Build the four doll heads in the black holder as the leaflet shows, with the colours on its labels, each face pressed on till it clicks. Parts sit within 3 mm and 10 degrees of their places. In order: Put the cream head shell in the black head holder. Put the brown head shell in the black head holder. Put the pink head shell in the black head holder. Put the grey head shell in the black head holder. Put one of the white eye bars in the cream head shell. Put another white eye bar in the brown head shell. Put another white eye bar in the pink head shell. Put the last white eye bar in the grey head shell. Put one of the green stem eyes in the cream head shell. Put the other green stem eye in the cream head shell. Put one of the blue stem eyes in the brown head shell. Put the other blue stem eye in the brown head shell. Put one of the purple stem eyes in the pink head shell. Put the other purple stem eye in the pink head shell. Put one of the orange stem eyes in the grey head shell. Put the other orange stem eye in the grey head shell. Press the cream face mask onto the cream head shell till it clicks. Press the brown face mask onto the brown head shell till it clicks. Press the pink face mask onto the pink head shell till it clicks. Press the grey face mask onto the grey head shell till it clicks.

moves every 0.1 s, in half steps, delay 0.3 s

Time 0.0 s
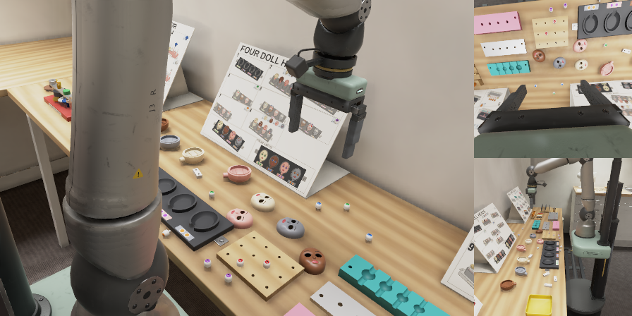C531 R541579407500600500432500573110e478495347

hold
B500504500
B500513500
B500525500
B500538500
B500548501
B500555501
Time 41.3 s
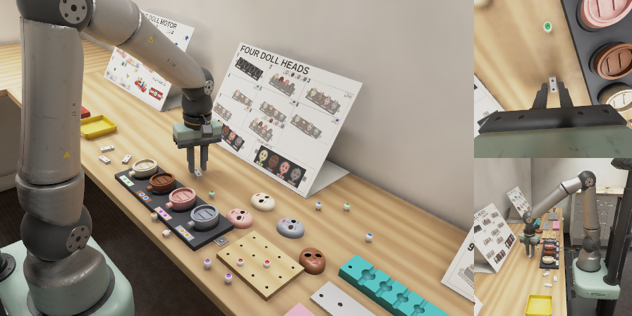C531 R480633462500600500409500458021e435524401

hold
hold
R500500500500500500491
hold
hold
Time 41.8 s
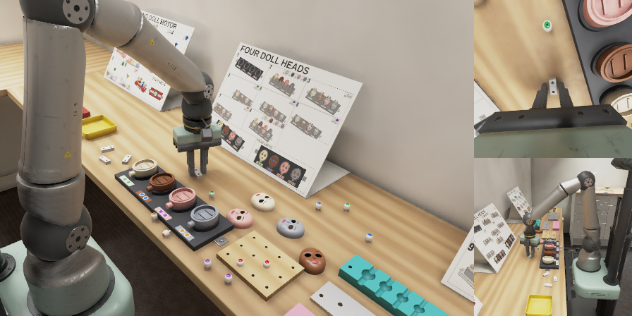C531 R480635462500600500409500458021e435524403

hold
R500490500
R500472500
R494450499500496500500
R482428496500490500500
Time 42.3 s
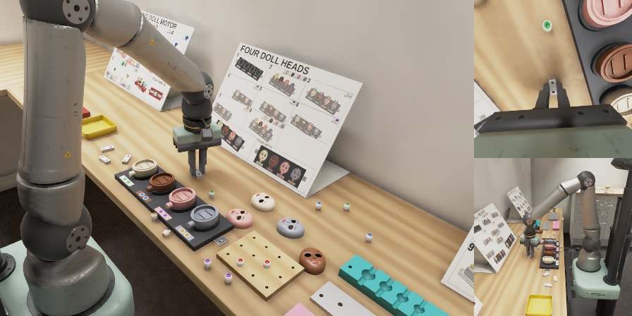C531 R480635462500600500409500458014e435524403

R454428491500482500500
R418450485499472502500
R401474482499470502500
R404494481500472500500
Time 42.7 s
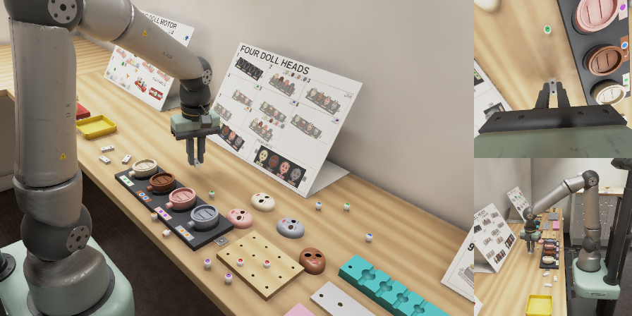C531 R478624461500600500411500454014e432523396

R419508483500478500500
R436516487499486502500
R456518492
R479520496
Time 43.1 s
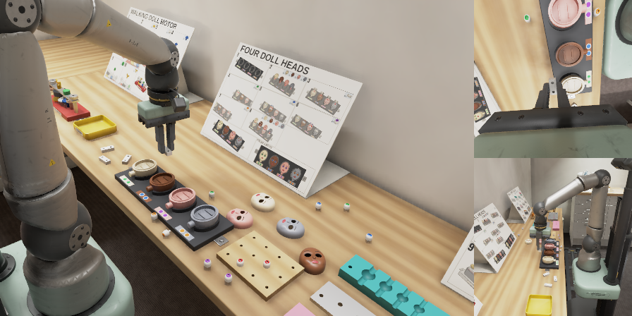C531 R459617458501600500423501437014e423522382

R494516499
hold
hold
hold
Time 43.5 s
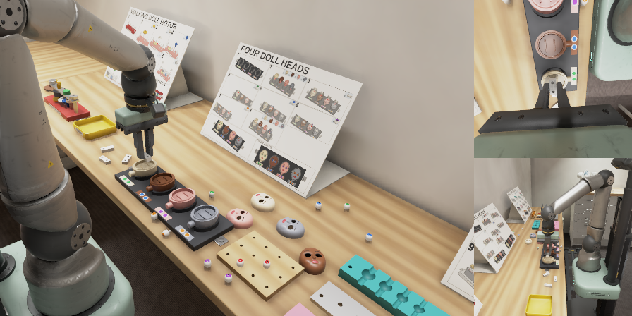C531 R449621456500600500427500432014e422522379

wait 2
R500508500492500509500
R498516499483500520500
R499518502481500519500
R502514501487500513500
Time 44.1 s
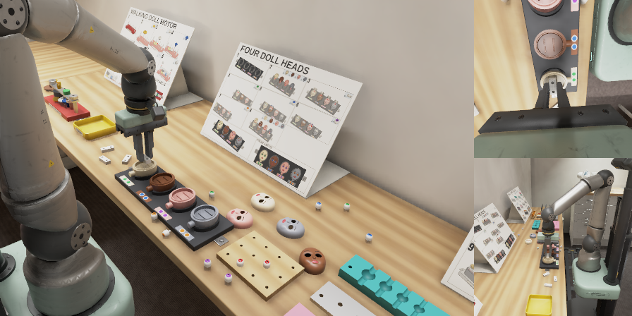C531 R449622455500600500427500432014e422522379

R503510502
R505504503501500498500
R501502503509500489500
R500504500515500483500
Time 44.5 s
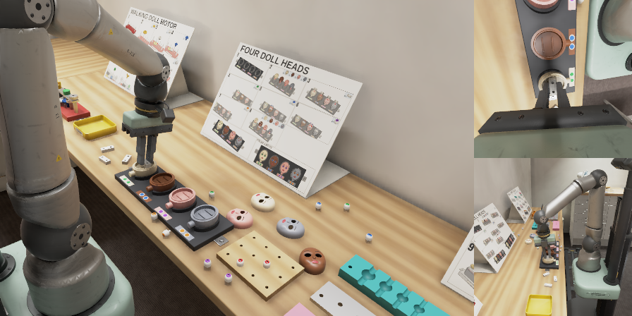C531 R448625456487598488428482433014e426522390

R498504499517500484500
R498502499513500487500
R498502499507500493500
hold
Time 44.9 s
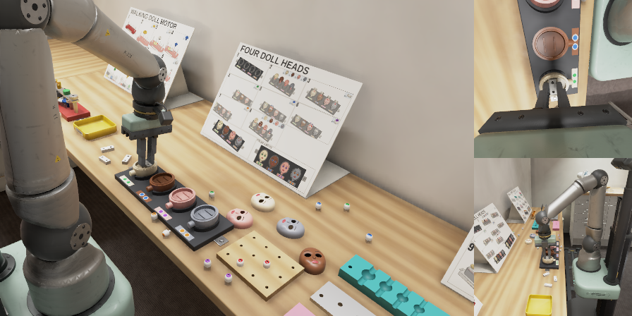C531 R449626456493600494427491432014e425522387

R500500500
hold
R500500500500500500503
hold
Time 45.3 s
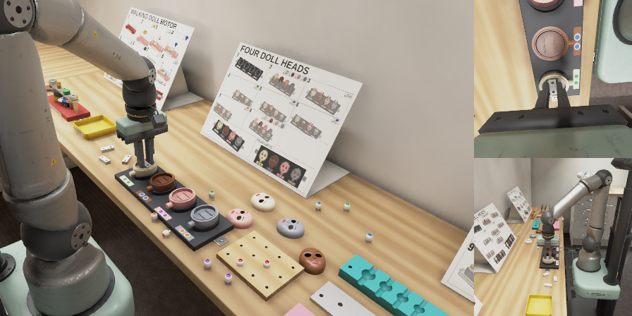C531 R449626456500600500427500432014e423522382

hold
R500496500
R500490500
R500482500
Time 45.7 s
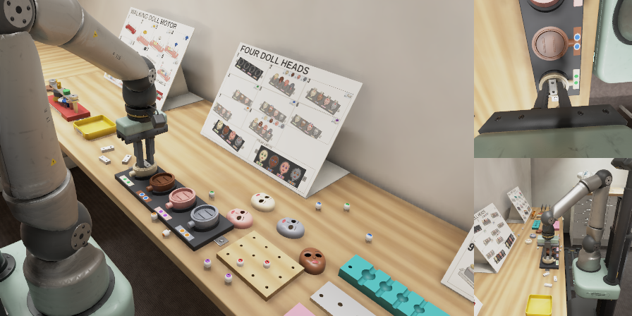C531 R449626456500600500427500432017e423522382

R495480504500506500500
R472484530500542500500
R447490559500580500500
R442498565500592500500
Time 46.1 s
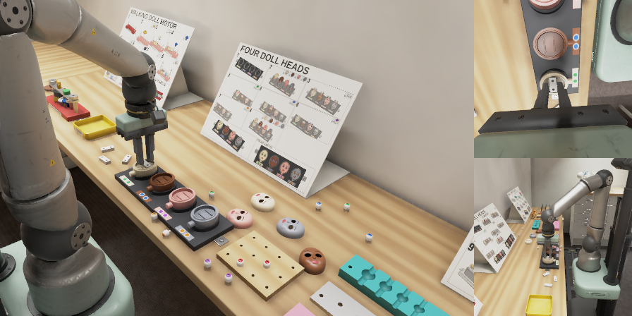C531 R448624456500600500426500432017e422522381

R447504557500586500500
R455516547500566500500
R464526539500544500500
R479526522502522501500
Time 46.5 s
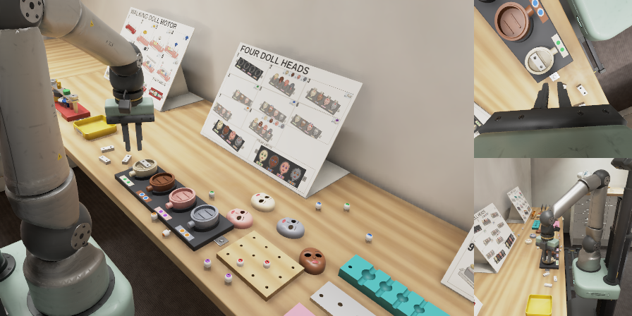C531 R438622467500600500401500483017e423522387

R493522507
R500512500
hold
hold
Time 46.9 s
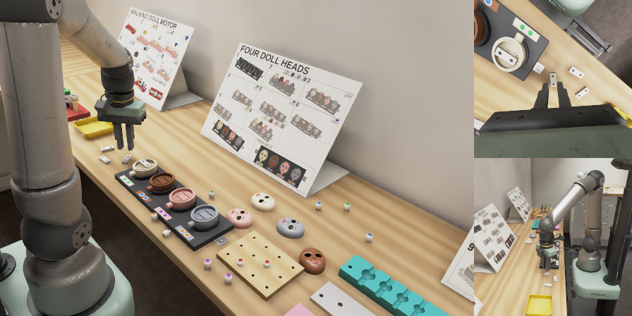C531 R432627474500600500401500511017e426523396

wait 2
R500518500500500500504
R498534499
R499532497500498500500
R501522498
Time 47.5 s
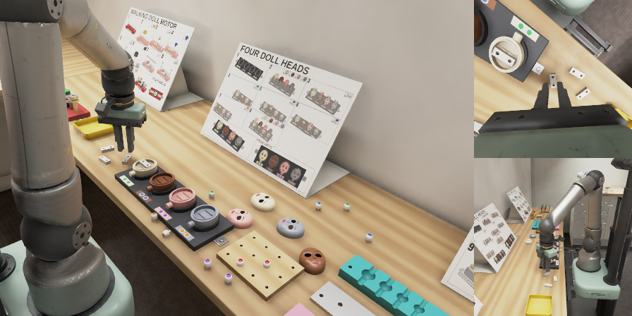C531 R432628474500600500401500511017e426523397

R502512501
hold
hold
hold
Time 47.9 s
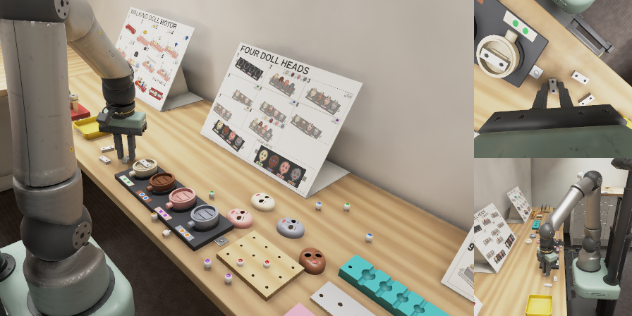C531 R432634474500600500401500510021e427523400

hold
R498500499500500500491
hold
R500500500
hold
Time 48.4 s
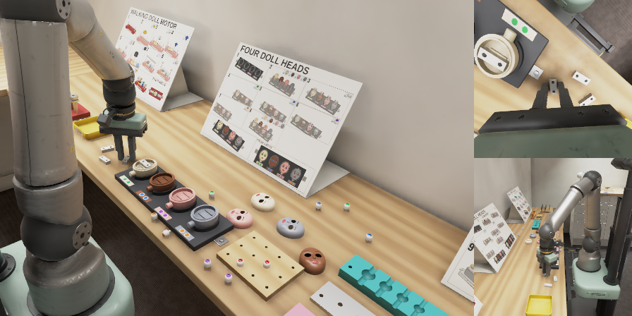C531 R432635474500600500401500510018e427523401

R500490500
R500474500
R505452496500494500500
R513430487500482500500
R532430466500466500500
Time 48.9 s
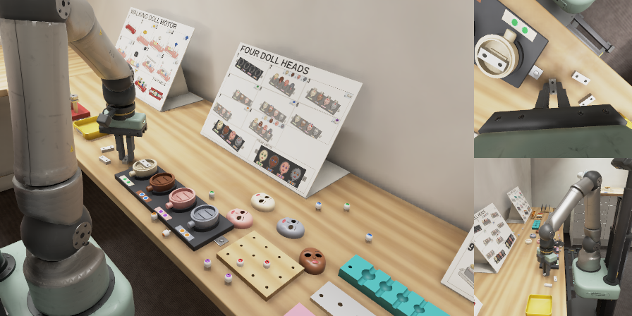C531 R431634474500600500401500510014e427523400

R557450441498448499500
R573472423498436499500e489500430
R577488416500432500500
R574500421500436500500
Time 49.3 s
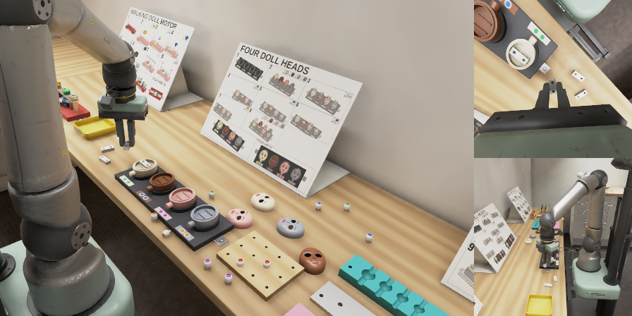C531 R435621470500600501400500496014e424522389

R568506427498446499500
R556510438498460499500
R545514453498476499500
R530518469498488499500
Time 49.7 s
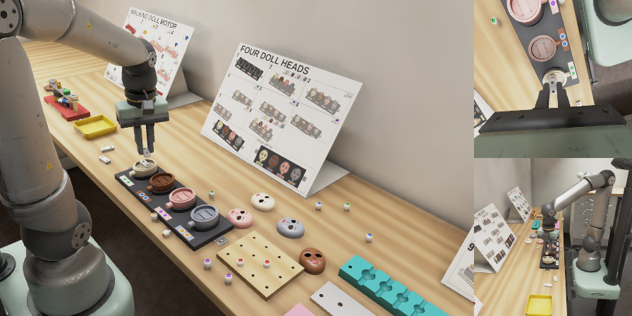C531 R451617453500600501414500449014e421523375

R514520485
R504516493
hold
hold
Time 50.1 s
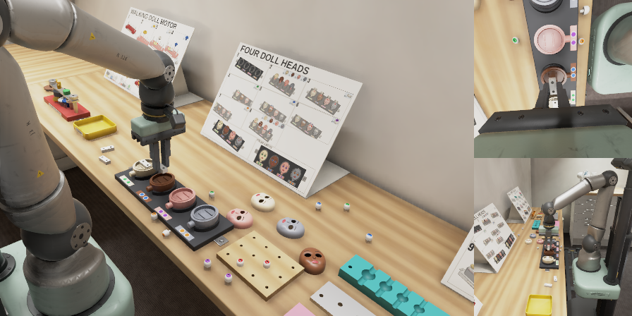C531 R461620442500600500427500432014e420523371

hold
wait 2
R500508500492500509500
R499516497481502519500
R500518500481502519500
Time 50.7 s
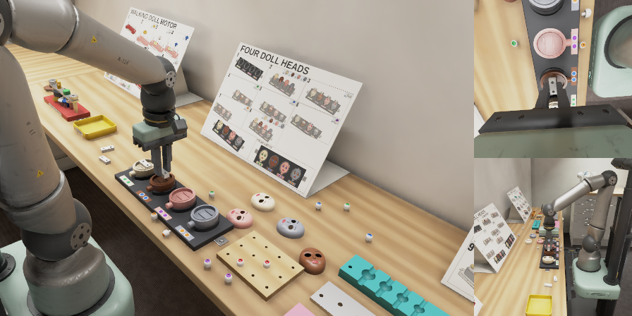C531 R462622441500600500427500432014e420523371

R502514501487500513500
R503510502
R505504503501500498500
R502502501511500490500
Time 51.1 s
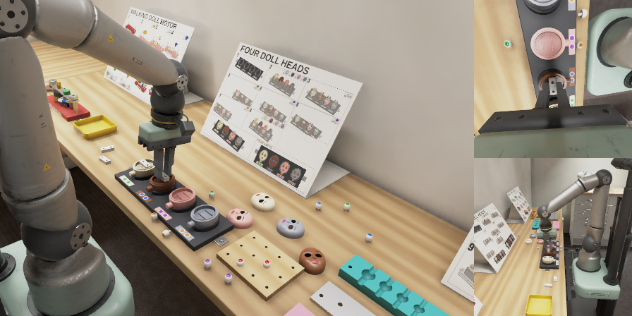C531 R462624441490599490427486433014e425522381

R498504499517500484500
R498502499515500483500
R498502499513500487500
hold
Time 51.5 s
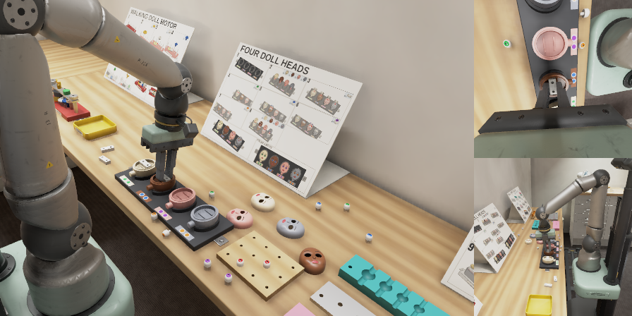C531 R463626441490599491427486433014e425522382

hold
hold
R500500500501500498503
hold
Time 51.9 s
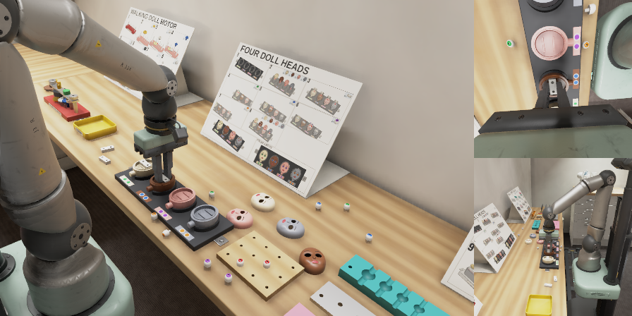C531 R462626441499600500427500432014e422523374

hold
R500496500
R500490500
R500486500
